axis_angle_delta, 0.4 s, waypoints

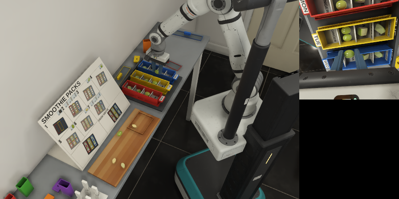R 407 280 945, 0 1 -100, 80 60 0, 27. Base. Camera -616 748 2003, 61 -25 -75, -38 -92 0

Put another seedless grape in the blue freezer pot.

position: 2.4 -2.8 -0.9; rotation: -0.05 -0.13 0.99 4.0; gripper: 2.6
base: 0.0 0.0 0.0
